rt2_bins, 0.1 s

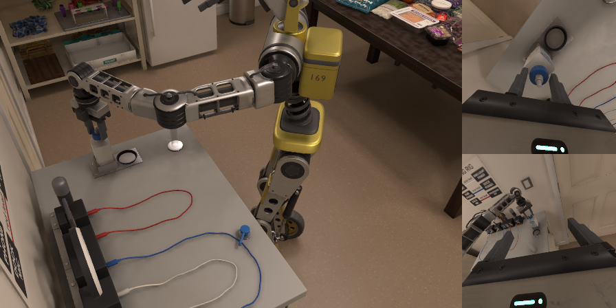R 375 -103 406, 65 70 -30, 69 -71 -16, 110. L 585 315 148, 0 0 -100, -95 32 0, 44. Base. Camera -39 1227 1016, 15 -71 -68, -98 -21 0

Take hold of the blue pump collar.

0 128 128 128 128 128 128 0 128 128 128 128 128 170 153 128 128 128
